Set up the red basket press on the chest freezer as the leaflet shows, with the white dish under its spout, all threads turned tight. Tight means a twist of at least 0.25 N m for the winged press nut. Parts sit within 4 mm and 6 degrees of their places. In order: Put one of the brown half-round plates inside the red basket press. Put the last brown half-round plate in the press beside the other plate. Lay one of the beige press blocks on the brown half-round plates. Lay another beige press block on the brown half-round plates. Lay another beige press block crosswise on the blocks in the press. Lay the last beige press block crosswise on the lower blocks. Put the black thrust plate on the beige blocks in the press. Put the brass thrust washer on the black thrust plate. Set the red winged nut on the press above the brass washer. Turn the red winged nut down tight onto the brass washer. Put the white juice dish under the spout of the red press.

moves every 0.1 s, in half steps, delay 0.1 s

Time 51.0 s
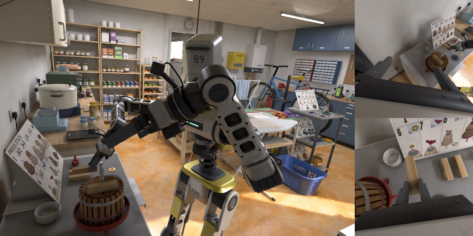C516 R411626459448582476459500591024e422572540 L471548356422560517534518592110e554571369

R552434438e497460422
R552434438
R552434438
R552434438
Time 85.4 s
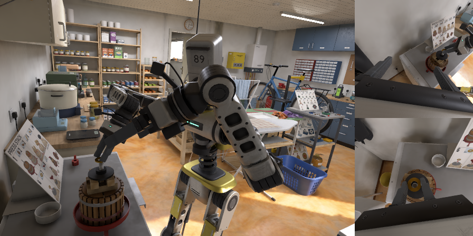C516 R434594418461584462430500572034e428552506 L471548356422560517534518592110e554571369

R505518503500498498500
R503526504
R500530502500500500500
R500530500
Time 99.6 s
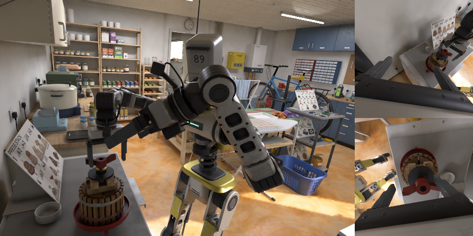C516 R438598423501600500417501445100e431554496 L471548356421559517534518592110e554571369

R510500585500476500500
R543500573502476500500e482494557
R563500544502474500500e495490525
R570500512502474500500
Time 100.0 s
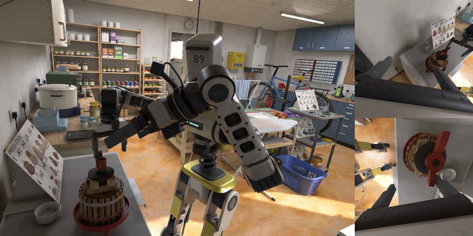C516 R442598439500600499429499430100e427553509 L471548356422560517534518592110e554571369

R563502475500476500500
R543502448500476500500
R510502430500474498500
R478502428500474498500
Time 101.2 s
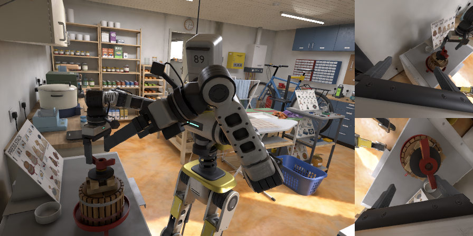C516 R429599436501600500479500402100e426558509 L471548356422559517534518592110e554571369

R554500543500474500500e493494533
R566500513502474500500
R563502475502474500500
R547502447502474500500
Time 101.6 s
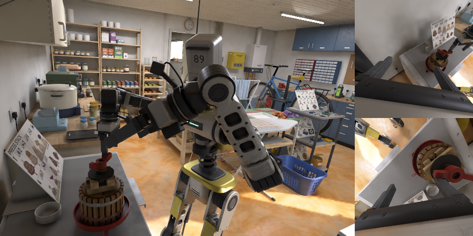C516 R440599443500600500498500400100e425557511 L471548356422560517534518592110e554571369

R516502427500476498500
R485502419500476498500
R450500430500474500500
R426502450498474502500
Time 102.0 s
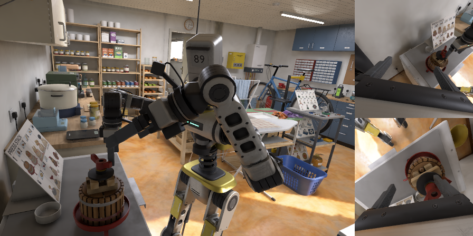C516 R441600427501600501517501401100e431557496 L471548356422560517534518592110e554571369

R418502477498476502500
R422502503498476500500
R438500517498474500500
R458500520500476502500
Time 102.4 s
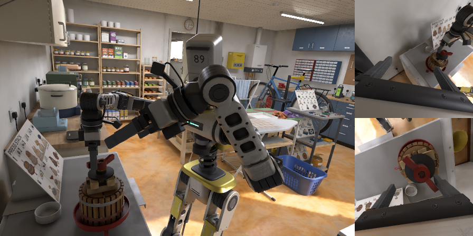C516 R425600424501600500536500407100e431559495 L471548356422560517534518592110e554571369

R482500513500486502500
hold
R498500502
hold
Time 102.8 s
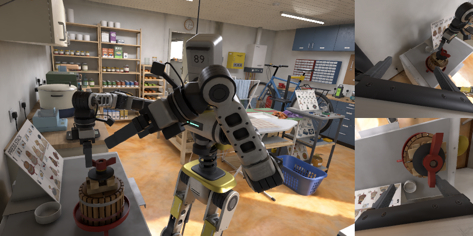C516 R421600426500600500544500410100e430559497 L471548356422559517534518592110e554571369

hold
R520504485
R542508472500500500484
R561506471
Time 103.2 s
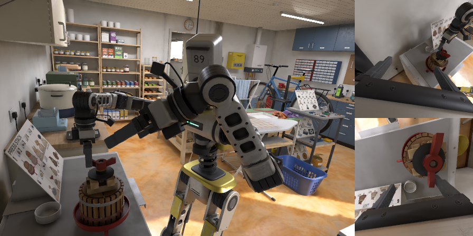C516 R424600425500600500544500410100e431559494 L471548356422560517534518592110e554571369

R564502479500500500465
R547500487
R527498494500498500469
R511498494
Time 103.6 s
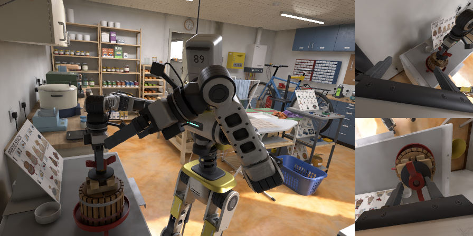C516 R435601420500600500544500410042e433559491 L471548356422560517534518592110e554571369

hold
hold
hold
hold
R503498504500520498505
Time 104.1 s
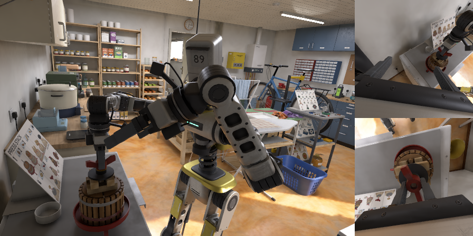C516 R435601419500600500544500410035e433559490 L471548356422560517534518592110e554571369

R503498504500542498500
R502498502500560498500
R502498502500572498500e501492506
R502498502500578498500
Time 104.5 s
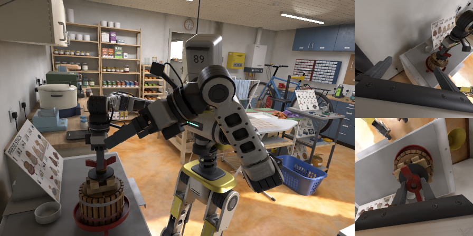C516 R435601419499600500511500401035e433558491 L471548356422560517534518592110e554571369

R502498502500580498500
R502498502498580498500
R502498502498578498500
R500498500498578498500
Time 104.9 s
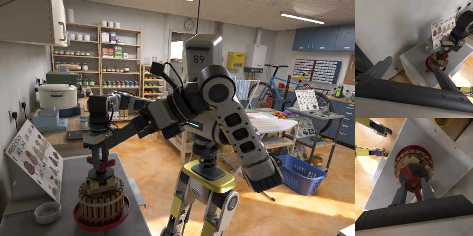C516 R435601420500600500454500411035e433557491 L471548356422560517534518592110e554571369

R500498500498580500500
R500498500498580500500
R500498500498576500500
R500498500498566500500
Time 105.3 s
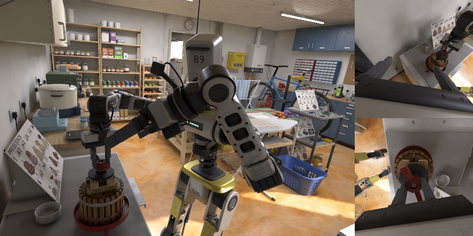C516 R436601420500600500413500451035e434556491 L471548356422560517534518592110e554571369

R500498500498552500500
R500498500500536500500
R500498500500524500500
R500498500500518500500
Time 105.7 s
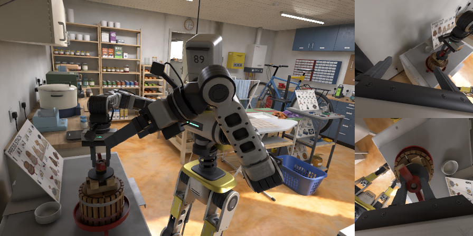C516 R436601419500600500402500483035e434556491 L471548356422560517534518592110e554571369

R500498500500516502500
hold
hold
hold
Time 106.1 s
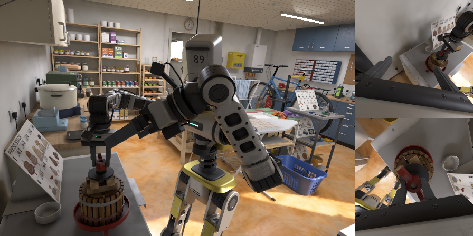C516 R436601420500600500401500490035e434555491 L471548356422560517534518592110e554571369

hold
hold
R500496500498502500500
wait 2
R500496500500502500510
R500496500500502500509
hold
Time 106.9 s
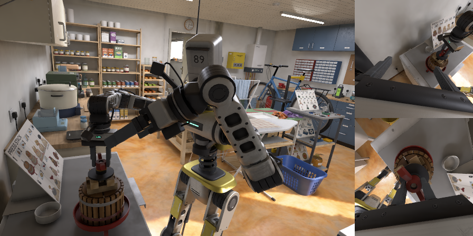C516 R436601420500600500400500491045e434555491 L471548356422560517534518592110e554571369

hold
R500502500500498500500
R500502500500482500500e501494504
R500500500500468500500
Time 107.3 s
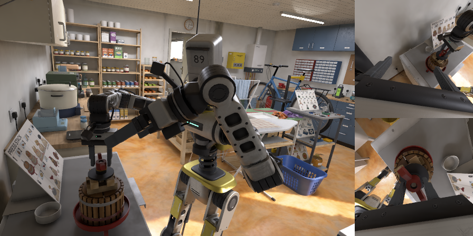C516 R436601420500600499401499485044e434555491 L471548356422560517534518592110e554571369

R500500500500476500500
hold
R500500500500498500500
R500500500500500500482
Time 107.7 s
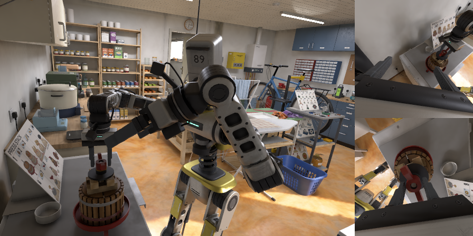C516 R436601420500600499403499475044e434555491 L471548356422560517534518592110e554571369

hold
R500500500
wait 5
R500502500
hold
hold
R500502500500502500504
R500502500500506500500
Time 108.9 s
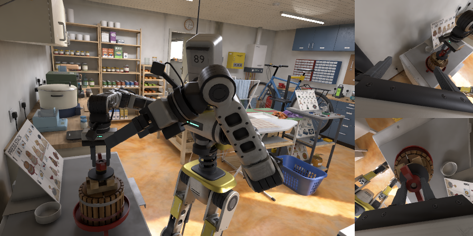C516 R436601420500600499403500475035e434555491 L471548356422559517534518592110e554571369

R500502500500512500500
R500502500500516500500
R500502500500514500500
R500502500500512502500
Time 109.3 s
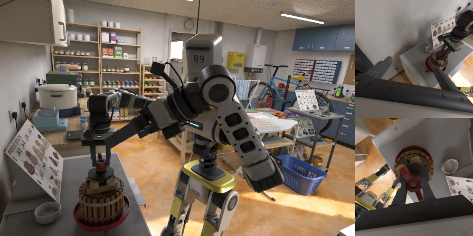C516 R436601420500600500401500483035e434555491 L471548356422560517534518592110e554571369

R500502500500510500500
hold
hold
R500502500500504500511
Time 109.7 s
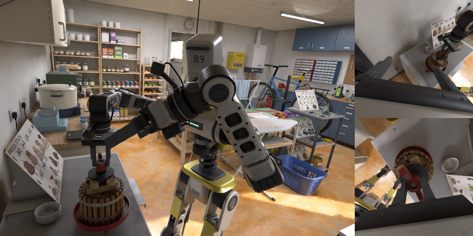C516 R436601420500600500401500486035e434554491 L471548356422560517534518592110e554571369

hold
hold
hold
hold
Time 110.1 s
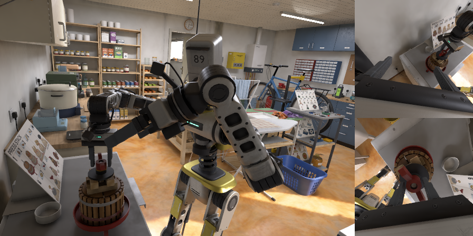C516 R436601420500600500401500487046e434555491 L471548356422560517534518592110e554571369

hold
R498478500
R498454500
R492428499496502501500
R478414501492504501500
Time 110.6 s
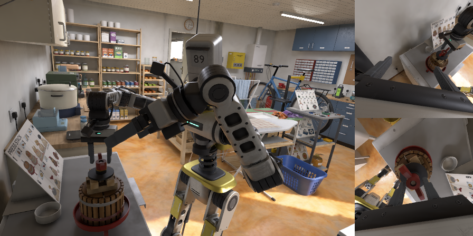C516 R435595420500600499401500488046e435551491 L471548356422560517534518592110e554571369

R449426507486506498500
R421454511481508497500
R407500513480510499500
R411542511478510499500
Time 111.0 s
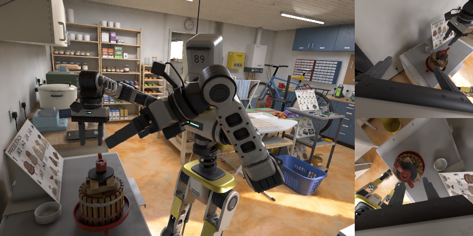C516 R422581421500599488400500493046e433549497 L471548356421559517534518592110e554571369

R426576508478510499500
R444592506478510499482
R456600502478510499500
R464602501476512501500
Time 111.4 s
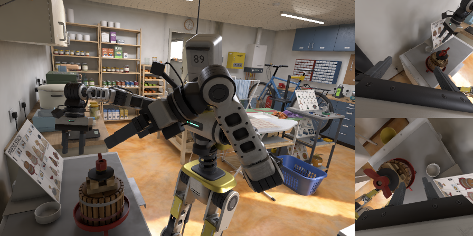C516 R408598423500596472400500500028e425561509 L471548356422560517534518592110e554571369

R468604500476512501500
R468604502478510501500
R468604502478510501500
R468604500478510501500
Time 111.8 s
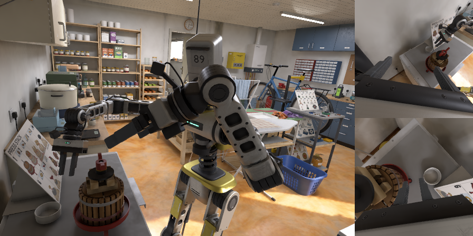C516 R400621423496590456400500509028e422575518 L471548356422560517534518592110e554571369

R468600500478510501500e500554528
R470592502480510503500e501546518
R476570501484506502500
R484546502490504501500
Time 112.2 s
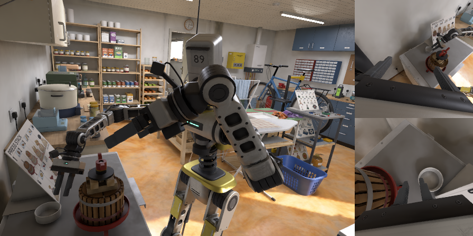C516 R394642424491582443401500516028e422585522 L471548356422560517534518592110e554571369

R492522501
hold
hold
hold
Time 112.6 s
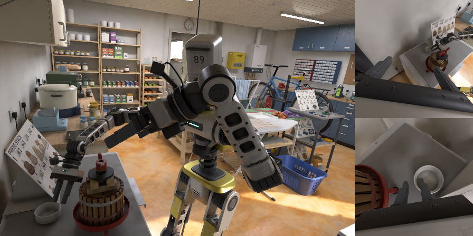C516 R392647424490580441401500517028e422587523 L471548356422560517534518592110e554571369

R499514496
R499528490502498500500
R498540488
R500542486500500500492
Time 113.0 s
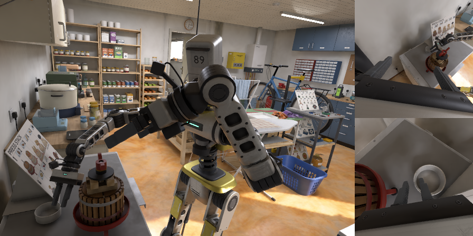C516 R392652422491581442401500516028e423590520 L471548356422560517534518592110e554571369

R500536488
R499524492
R497512496
R500504498
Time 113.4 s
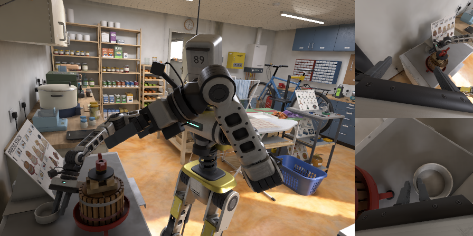C516 R392658420491581442401500516020e424593517 L471548356422560517534518592110e554571369

hold
R500500500500500500480
hold
hold
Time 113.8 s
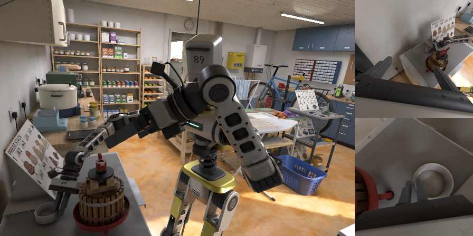C516 R392657420490580441401500516006e424593516 L471548356422560517534518592110e554571369

hold
hold
hold
R511486505
R522472513
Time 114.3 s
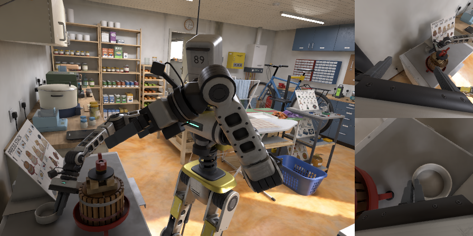C516 R392657420490581442401500516006e424592517 L471548356422560517534518592110e554571369

R536468529
R549476550
R550488566
R545500578
